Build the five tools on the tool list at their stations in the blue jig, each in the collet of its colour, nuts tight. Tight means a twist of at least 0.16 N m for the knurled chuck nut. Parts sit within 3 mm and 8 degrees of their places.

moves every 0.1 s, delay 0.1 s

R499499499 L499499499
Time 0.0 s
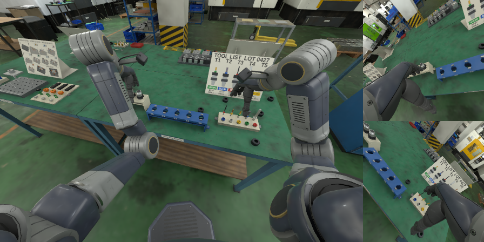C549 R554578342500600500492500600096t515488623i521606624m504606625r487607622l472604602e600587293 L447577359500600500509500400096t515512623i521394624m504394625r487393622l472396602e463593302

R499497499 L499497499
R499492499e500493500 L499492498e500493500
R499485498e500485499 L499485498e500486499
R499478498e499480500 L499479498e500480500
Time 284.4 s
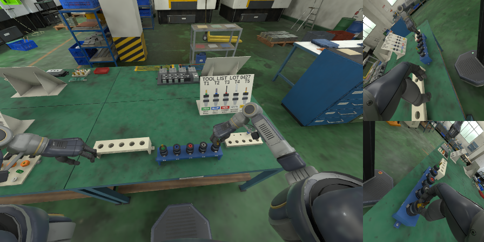C549 R548644336500600499401499483006t515538623i523559625m506558625r490543556l478542551e600605274 L398619301500600500406500467040t515481624i524426625m507426625r490460566l479461560e381595225

Rt500504499i500499500m500497499
R501500499501499500500t500501500m500499500
R501500499t500499500i500501500m500501500
R501500499500498500500t500498500i500502500m500502500
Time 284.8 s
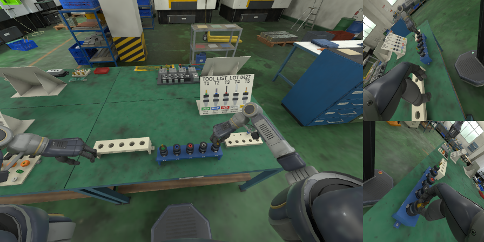C549 R548644336500600500402500482007t515538624i524559625m506559625r490543556l478542551e600605274 L398620301500600500406500467040t515481624i524426625m507426625r490460566l479461560e381595225

R501500499500495500500t500497500i500504500m500503500e502494507
R500500499500481500500t500495500i500505500m500504500e500486520
R500500500500465500500t500484500i500513500m500513500r500498504l501498502
R499500500500458500500t500480500i500517500m500517500l501497503
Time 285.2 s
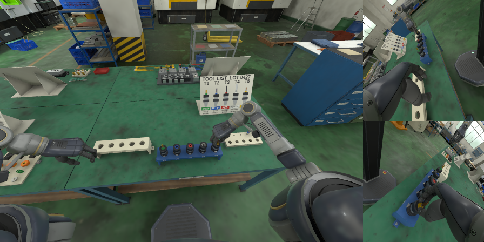C549 R548644336500600500405500468012t515535624i524563625m506562625r490543556l478542551e600603278 L398620301500600500406500467040t515481624i524426625m507426625r490460566l479461560e381595225

R499500499500456500500t500485500i500515500m500515500r500498507l500499504e492470541
R499499499500454500500i500505500m500509500r500500504l500499503e493457543
R500499499500454500500m500501500r500500503e489453541
R500499499500455500500r500500502l500500502e483457536
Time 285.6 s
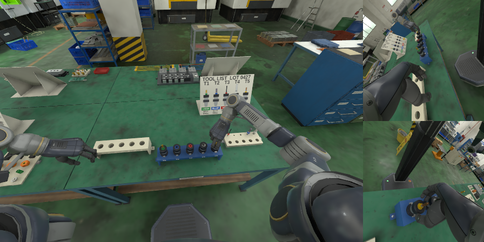C549 R547644336500600500446500416047t515517624i524579625m506579625r490541562l478540555e597589296 L398620300500600500406500467040t515481624i524426625m507426625r490460566l479461560e381595224

R500499499500455500500m500498500r500500502l501500502e479462531
R500499499500455500500r500500502e478473524
R500500499500458500500r500500502l501500502e480475519
R500504499500475500500l500500502
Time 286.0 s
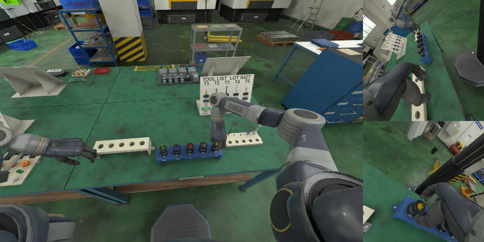C549 R547644336500600500514500401046t515516624i524577625m506577625r490541564l479539557e589573309 L398620300500600500406500467040t515481624i524426625m507426625r490460566l479461560e381595224

R500508499500492500500r500499501
R502509499
R502506499
R501503499
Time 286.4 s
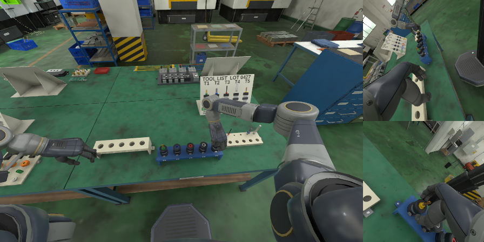C549 R547646336501600500536500407046t515516624i524577625m506577625r490540566l479539559e586570312 L398619300500600500406500467040t515481624i524426625m507426625r490460566l479461560e381595225

hold
hold
hold
Rt500504500i500495500m500495500
